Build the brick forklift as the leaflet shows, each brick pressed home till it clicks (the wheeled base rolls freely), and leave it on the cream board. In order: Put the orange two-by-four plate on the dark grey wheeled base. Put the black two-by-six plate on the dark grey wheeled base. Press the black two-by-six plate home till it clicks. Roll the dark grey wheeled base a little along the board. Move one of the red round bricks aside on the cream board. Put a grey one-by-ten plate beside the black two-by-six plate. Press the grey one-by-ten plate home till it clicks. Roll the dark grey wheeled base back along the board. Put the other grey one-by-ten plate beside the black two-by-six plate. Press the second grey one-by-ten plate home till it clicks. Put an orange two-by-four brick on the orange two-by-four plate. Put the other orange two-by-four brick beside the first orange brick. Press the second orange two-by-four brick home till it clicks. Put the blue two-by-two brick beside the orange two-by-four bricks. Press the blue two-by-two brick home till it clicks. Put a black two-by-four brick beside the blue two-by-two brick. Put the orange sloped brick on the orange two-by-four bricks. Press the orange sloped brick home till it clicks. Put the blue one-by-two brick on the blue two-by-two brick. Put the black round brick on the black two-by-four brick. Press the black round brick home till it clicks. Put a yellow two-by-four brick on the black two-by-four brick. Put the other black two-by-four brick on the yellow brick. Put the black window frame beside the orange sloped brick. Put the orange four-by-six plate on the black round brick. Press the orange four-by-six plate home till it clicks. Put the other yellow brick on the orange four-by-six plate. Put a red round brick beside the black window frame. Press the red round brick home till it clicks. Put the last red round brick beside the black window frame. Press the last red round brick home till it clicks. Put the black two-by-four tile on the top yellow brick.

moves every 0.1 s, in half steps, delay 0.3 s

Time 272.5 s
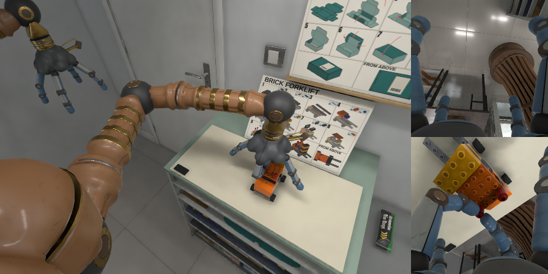C546 R538658356499600503440502420010t500486662i628500672m500516662r375500673e440592382 L363606421500600500596500528196t500610679i610500679m500390679r390500679e298554341

R499508498
R499510498
R499512498
R499514498
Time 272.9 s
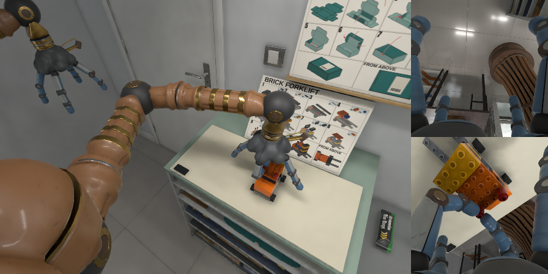C546 R538658356499600503440502420010t500486661i626500673m500515662r382500677e440592382 L363606421500600500596500528196t500610679i610500679m500390679r390500679e298554341

R499514498
R499514498
hold
Rt500508496i504500497m500486491r501500500
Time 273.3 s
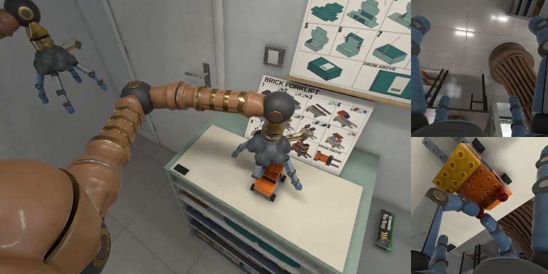C546 R538658356499600503440502420010t500486661i625500674m500516661r383500677e440592382 L363606421500600500596500528196t500610679i610500679m500390679r390500679e298554341

hold
hold
R499506498
R499502498t500506497i505500497m500489494
Rt500502499i502500499m500496498
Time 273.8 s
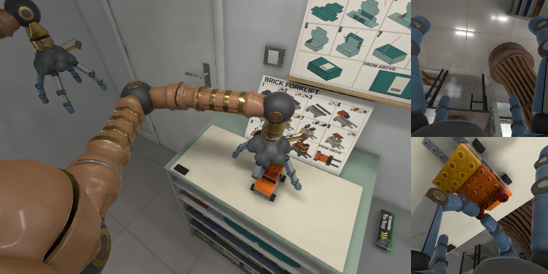C546 R539658356499600503440502420010t500486660i623500675m500516661r384500677e440592382 L363606421500600500596500528196t500610679i610500679m500390679r390500679e298554341

Rt500499500i501500500m500500499
Rt500499500m500501500
Rt500498499m500502500
Ri498500501m500502500
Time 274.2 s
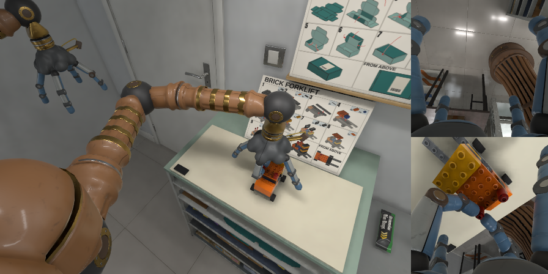C546 R539658356498600503440502420011t500485661i624500674m500516661r384500677e440592382 L364606421500600500596500528196t500610679i610500679m500390679r390500679e298554341

Rt500498500i503500499r495500497
Rt500498501i502500499
Ri508500495r490500495
Rt500498501i508500494m500501501r483500490
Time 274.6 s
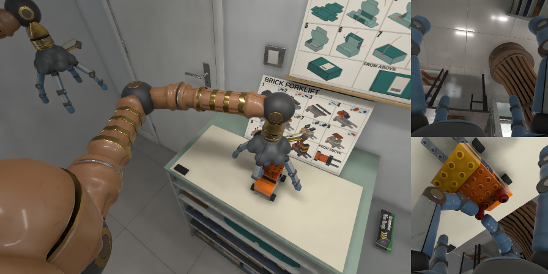C546 R539659356498600503440502420016t500483660i625500673m500519661r382500676e440592382 L364606421500600500596500528196t500610679i610500679m500390679r390500679e298554341

Rt500498501i514500489r482500489
R499496498t500498501i510500492r484500489
R499490498t500499501i509500493m500501501r489500492
R499480498t500501501i514500489m500498501r493500494
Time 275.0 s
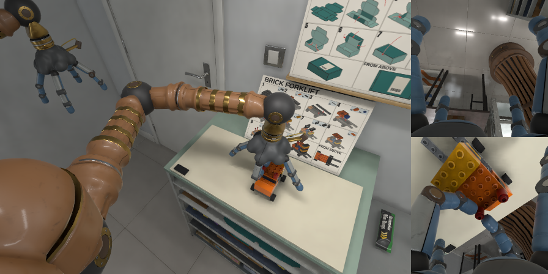C546 R539659356498600503440502420019t500481662i632500669m500519662r364500665e440592382 L364605421500600500596500528196t500610679i610500679m500390679r390500679e298554341

R499462498t500504501m500496501
R499448496m500495500r499500499
R497448495498500499500t500505500m500496500
R497462497t500502498i502500498m500496497r497500497
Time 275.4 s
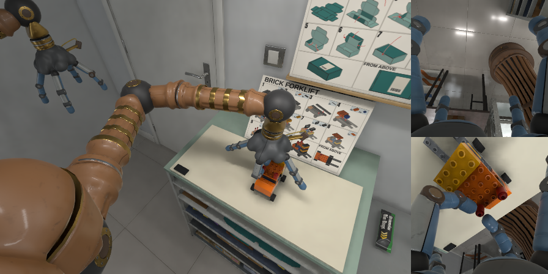C546 R538654356498600503441502420017t500482663i641500662m500518663r357500660e440590382 L364606421500600500596500528196t500610679i610500679m500390679r390500679e298554341

R498494499496500499500t500502500i502500498m500498500r497500497
R499526498496500499500i503500497r496500497
R499532498
R499522498r497500497e494528498
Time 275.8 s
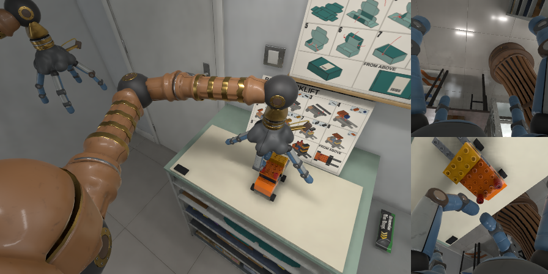C546 R538649356499600501440500420008t500486662i643500660m500513662r358500661e440586382 L363605421500600500596500528196t500610679i610500679m500390679r390500679e298554341

R499510498e496520499
Re494506500
hold
hold
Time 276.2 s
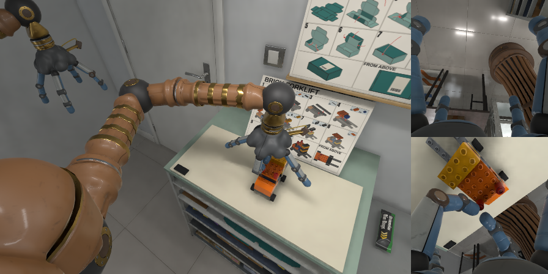C546 R538653356499600501440500420008t500486663i643500660m500513663r354500657e439591382 L364606421500600500596500528196t500610679i610500679m500390679r390500679e298554341

R499502496498500499500
R501508496
R501510498
R499510498
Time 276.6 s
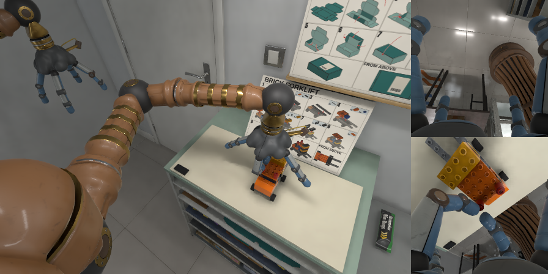C546 R538653356500600500440500420008t500486663i643500660m500513663r354500657e439591382 L363605421500600500596500528196t500610679i610500679m500390679r390500679e298554341

R497510497
R497510497
R499512498m500501500
R499512498t500499501
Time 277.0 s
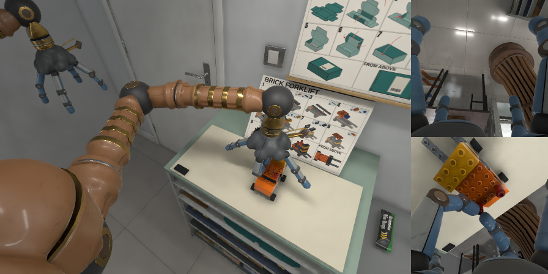C546 R538656356500600500441500420007t500487663i643500660m500513663r354500657e439593382 L364606421500600500596500528196t500610679i610500679m500390679r390500679e298554341

R499512498
Rt500498503m499502503
R501504498t500499502i502500498m500501501r501500501
R499498498t500501500i499500500m500498499r505500504
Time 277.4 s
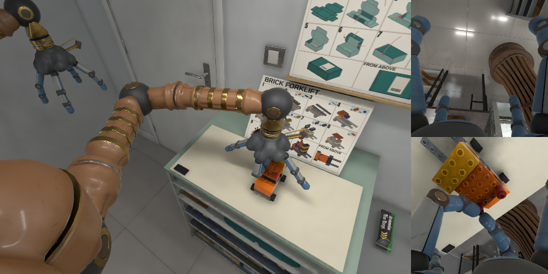C546 R538657356500600500441500420005t500488660i643500660m500512660r354500657e439593382 L363605420500600500596500528196t500610679i610500679m500390679r390500679e298554341

R499496498i497500502m500497499r507500506
R499492498i497500503r508500506
R499488498i499500501r508500506
R497490497r505500504
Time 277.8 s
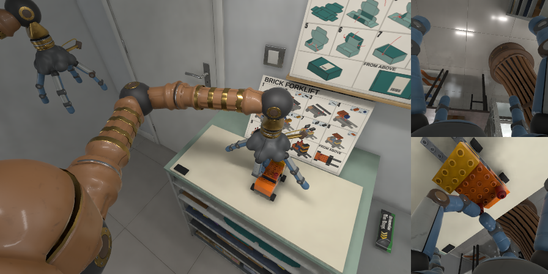C546 R539657356500600500441500420004t500488661i637500665m500512661r359500662e439593382 L364606421500600500596500528196t500610679i610500679m500390679r390500679e298555341

Rm500500499r498500499
R499496498t500496501i503500497m500505501r493500494
Rt500492501i506500495m500509502r492500493
Rt500493502r493500494
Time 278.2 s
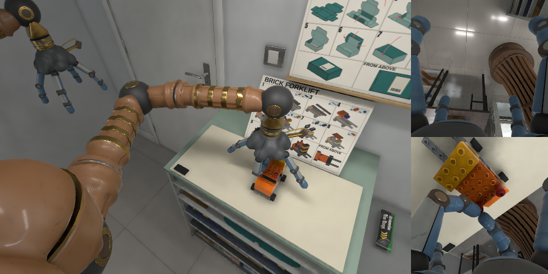C546 R538655356500600500441500420002t500489661i638500665m500510660r364500666e439592382 L363605421500600500596500528196t500610679i610500679m500390679r390500679e298554341

Ri508500493m500505502
Rt500498501
hold
Ri503500497
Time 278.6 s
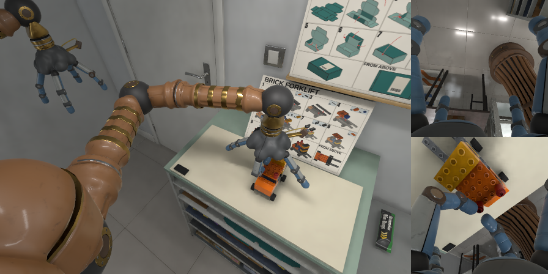C546 R538655356500600500440500420017t500481662i643500660m500518662r355500658e439592382 L364606421500600500596500528196t500610679i610500679m500390679r390500679e298554341

hold
Ri503500497
R499496498
R499488496i504500496
R497478497
R479478502
R457482510t500497500m500503500
R430488519t500492500m500509500
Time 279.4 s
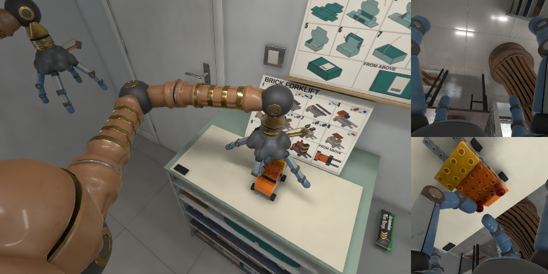C546 R538654356500600500440500420019t500480663i643500660m500519663r354500658e439591382 L364606421500600500596500528196t500610679i610500679m500390679r390500679e298554341

R407494525500498500500
R392496529t500495500e381512480
R382498532e375512470
R380498534e374510461
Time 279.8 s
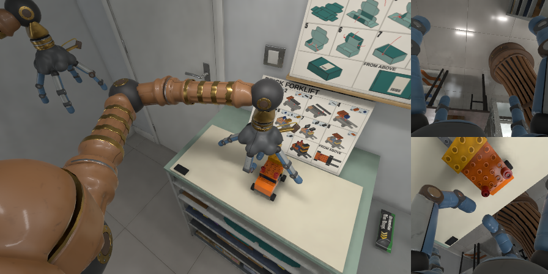C546 R527651360500600500441500420030t500475663i643500660m500524662r354500658e423589381 L364606421500600500596500528196t500610679i610500679m500390679r390500679e298554341

R378500533
R378506533
R380514532
R382528532
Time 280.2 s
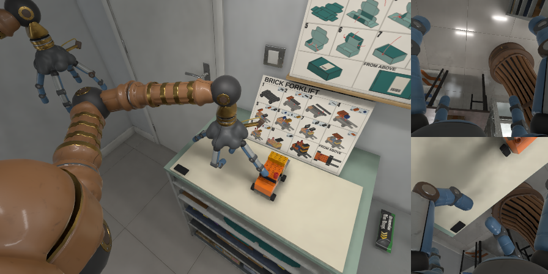C546 R501651368501600500441501419036t500472663i643500660m500528663r354500658e394592372 L363605421500600500596500528196t500610679i610500679m500390679r390500679e298554341

R387542531
R400558527500498500500e423536429
R419570522e439544436
R444574513e463544454
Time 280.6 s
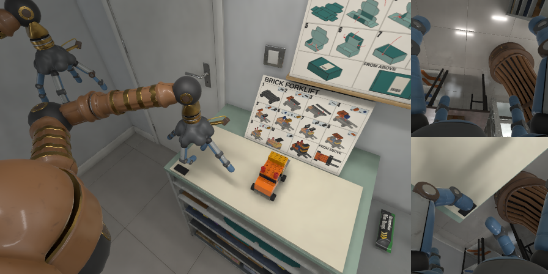C546 R474656375500600500441500419036t500472663i643500660m500528663r354500658e370595357 L363606421500600500596500528196t500610679i610500679m500390679r390500679e298555341

R469566507
R487548502
R496530501
R499514498
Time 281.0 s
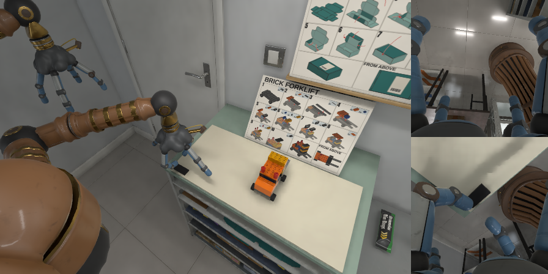C546 R458673380501600499441500419036t500472663i643500660m500528663r354500658e360604346 L363606421500600500596500528196t500610679i610500679m500390679r390500679e298555341

hold
hold
R501508498
R502518499
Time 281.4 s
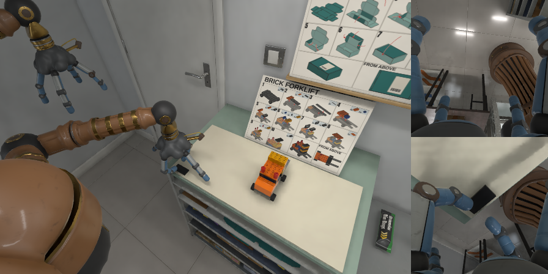C546 R458677380500600500442500419036t500472663i643500660m500528663r354500658e360606345 L363606421500600500596500528196t500610679i610500679m500390679r390500679e298554341

R502526499
R502528499
R501522498
R499516498
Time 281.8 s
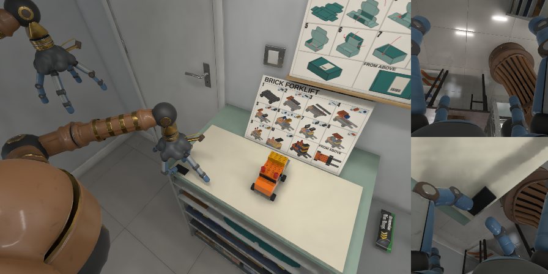C546 R458680380500600500442500419036t500472663i643500660m500528663r354500658e360608345 L363606421500600500596500528196t500610679i610500679m500390679r390500679e298554341

R499510498502500501500
R501504498
hold
R499500498
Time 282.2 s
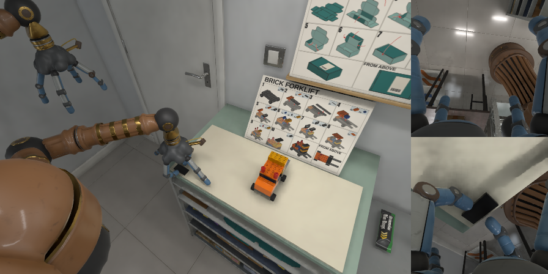C546 R458685381500600500442500419036t500472663i643500660m500528663r354500658e360610345 L363606421500600500596500528196t500610679i610500679m500390679r390500679e298554341

Rt500503500i503500497m500497500
Rt500505500m500495500
Rt500505500
Rt500505500i503500497m500495500
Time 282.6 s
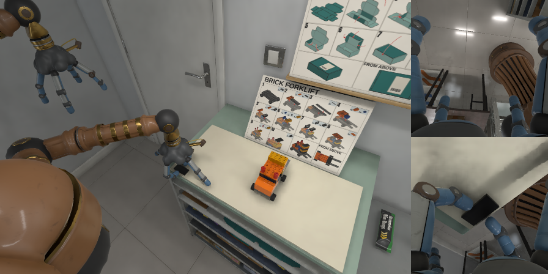C546 R458686381500600500442500419036t500472663i643500660m500528663r354500658e360610345 L363606421500600500596500528196t500610679i610500679m500390679r390500679e298554341

Rt500505500m500495500
Rt500500499m500499500
Rt500501498i502500498m500497497r503500502
Ri499500500r506500505
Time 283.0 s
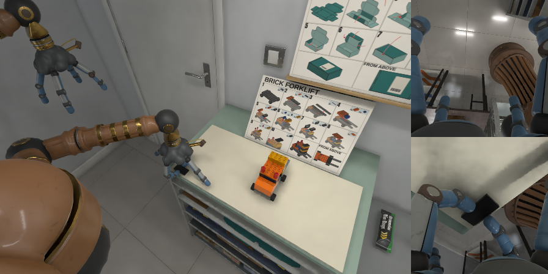C546 R458686381500600501442500419025t500478663i642500661m500523663r354500658e360610345 L363606421500600500596500528196t500610679i610500679m500390679r390500679e298554341

Rt500503499i499500501m500496498r506500505
Ri499500501r505500504
Rr506500505
Rr506500504
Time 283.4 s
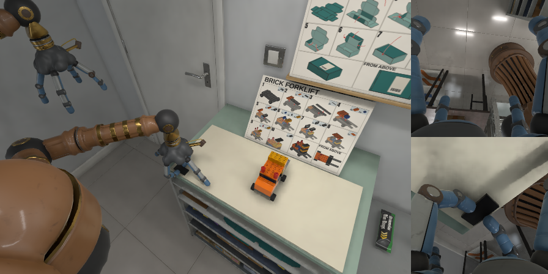C546 R458686381500600500442500419025t500478662i639500664m500523662r358500661e360610345 L363606421500600500596500528196t500610679i610500679m500390679r390500679e298554341

Ri499500500r506500504
hold
R501498498
R501494498i495500503r501500501
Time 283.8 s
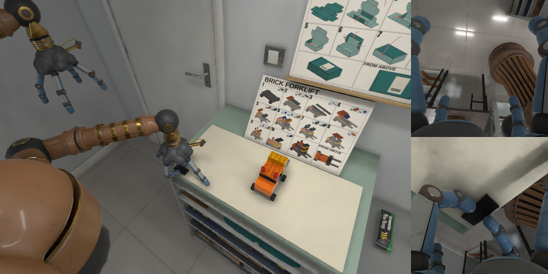C546 R458686381500600501442500419025t500478663i638500664m500523663r367500667e360610345 L363606421500600500596500528196t500610679i610500679m500390679r390500679e298554341

R501484498
R499472496
R499450496
R501426498e503466511
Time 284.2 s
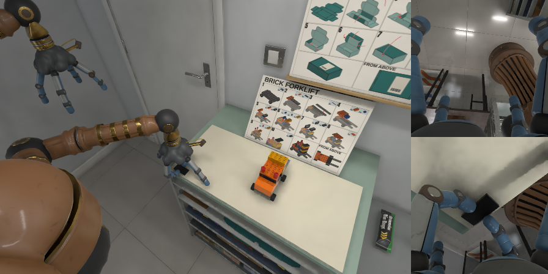C546 R458685381500600500442500419025t500478663i635500666m500522663r368500668e360609345 L363606421500600500596500528196t500610679i610500679m500390679r390500679e298555341

R513402498e510456522
R531390494e525446536
R559396490e548444556
R587412486e570454568
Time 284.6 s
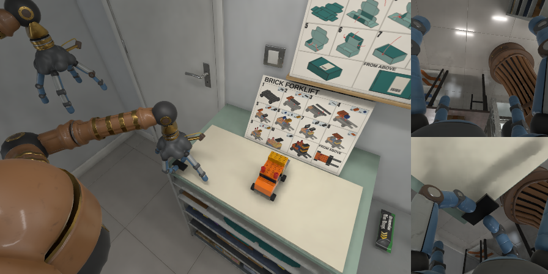C546 R458672380500600501442501419025t500478663i632500668m500522663r368500668e360602347 L363606421500600500596500528196t500610679i610500679m500390679r390500679e298555341

R609438482e594470578
R625464480
R628484481
R630492482500502500500
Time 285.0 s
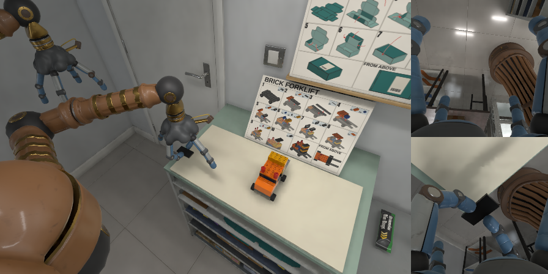C546 R473651378500600501442501419025t500478663i632500668m500522663r368500668e375591361 L363605421500600500596500528196t500610679i610500679m500390679r390500679e298554341

R629498479
R627500479
R627500479e621506533
R627500479e626510524
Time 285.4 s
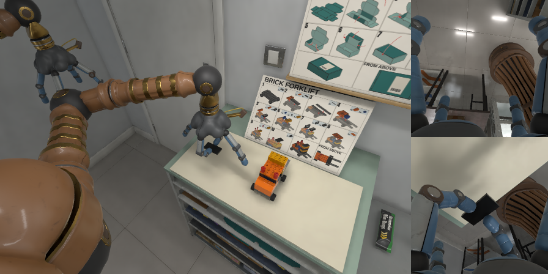C546 R502648375499600500441499419025t500478663i632500668m500522663r368500668e403587376 L364606421500600500596500528196t500610679i610500679m500390679r390500679e298554341

R625504480
R620506481
R601510484
R579512488
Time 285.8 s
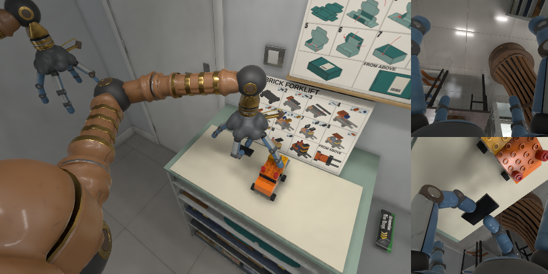C546 R534648370499600500441499419025t500478663i632500668m500522663r368500668e433587382 L364605421500600500596500528196t500610679i610500679m500390679r390500679e298554341

R548514491
R524512495
R509506498
hold
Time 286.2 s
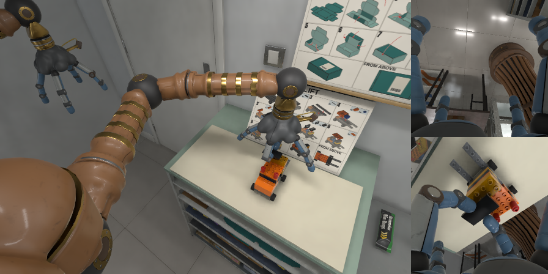C546 R552651367499600500441499419025t500478663i632500668m500522663r368500668e451587382 L364606421500600500596500528196t500610679i610500679m500390679r390500679e298554341

hold
R499498498502500499500
hold
hold
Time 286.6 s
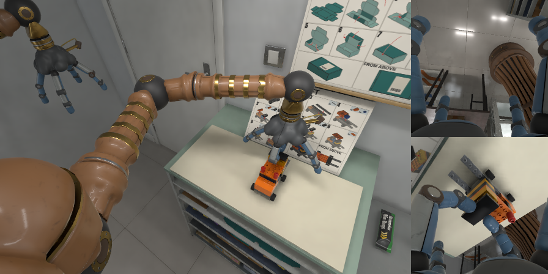C546 R554652367499600500441500419025t500478663i632500668m500522663r368500668e452588382 L363606421500600500596500528196t500610679i610500679m500390679r390500679e298554341

R499500498
hold
R499502496
R499502496
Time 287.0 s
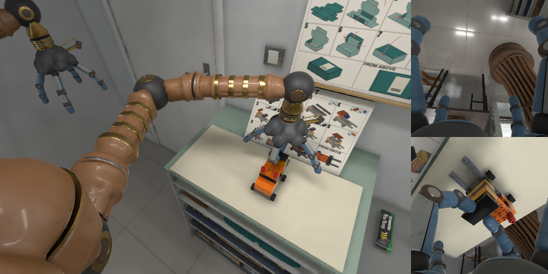C546 R554653367500600501441501419025t500478663i632500668m500522663r368500668e452588382 L364606421500600500596500528196t500610679i610500679m500390679r390500679e298554341

hold
hold
R499498498
hold
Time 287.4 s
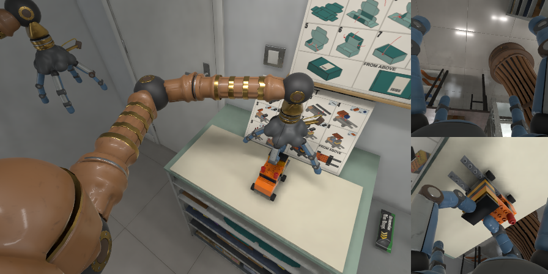C546 R554653367500600501441501419025t500478663i632500668m500522663r368500668e452588382 L364606421500600500596500528196t500610679i610500679m500390679r390500679e298554341

hold
hold
R501498498501500498500
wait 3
R497498497t500505497m500492495
R497500497t500508494i497500502m500487491r503500502
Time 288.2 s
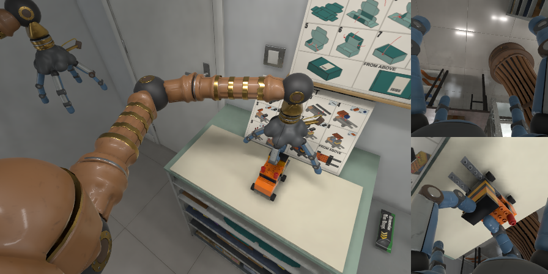C546 R554654367501600501441502419025t500478663i632500668m500522663r368500668e451589382 L364606421500600500596500528196t500610679i610500679m500390679r390500679e298554341

R499502498t500511492i494500504m500483487r507500504
R499504498i492500505r508500505
R499508498i492500505m500482488r508500505
R497512497i491500505r509500504
R497518497i492500504r506500503
R499524498r505500502
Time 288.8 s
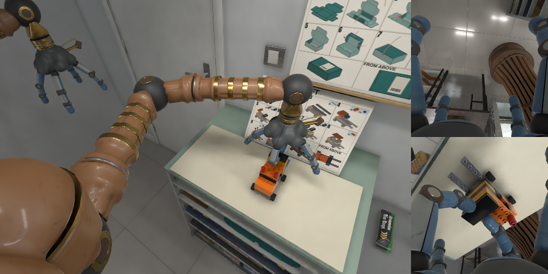C546 R554654367501600501441502419025t500478663i626500672m500522663r375500672e451589382 L364606421500600500596500528196t500610679i610500679m500390679r390500679e298554341

R498528499
R499526498t500512493i498500501m500483490r502500501
R499526498
R499526498
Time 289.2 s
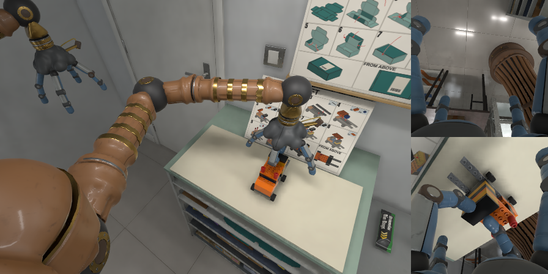C546 R554656367501600502441502419025t500477662i618500676m500522662r383500676e451590382 L363605420500600500596500528196t500610679i610500679m500390679r390500679e298554341

hold
hold
hold
R499510498
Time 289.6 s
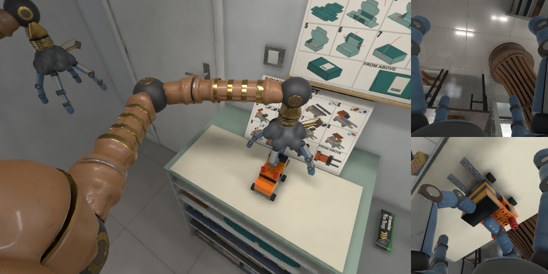C546 R554656367501600502441502419026t500478661i616500677m500523661r384500677e451590381 L363606420500600500596500528196t500610679i610500679m500390679r390500679e298554341

R499498498
R499494498
R497494497t500509495m500486492
R495494494t500503498m500495497
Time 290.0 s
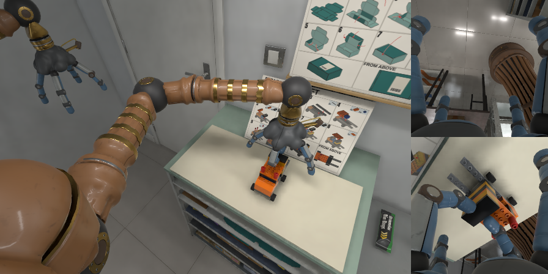C546 R554655367501600502441502419025t500478663i616500677m500523663r384500677e451590381 L364606421500600500596500528196t500610679i610500679m500390679r390500679e298554341

R495494494500500500500t500499499m500501499
Rt500498499m500502499
Rt500497499m500503499
Rt500495500i507500497m500505500r493500497
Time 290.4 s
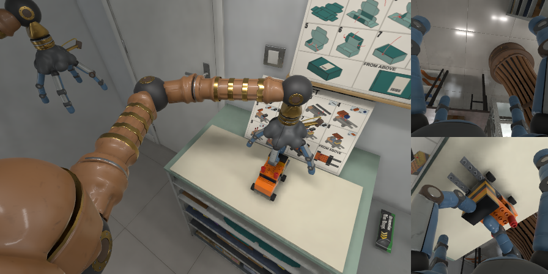C546 R554655367501600501441501419025t500478663i616500677m500523662r384500677e451589382 L364605421500600500596500528196t500610679i610500679m500390679r390500679e298554341

Ri517500491r483500491
Ri522500486m500503501r483500490
Ri519500487r484500489
R499498498t500499501i513500490r486500489
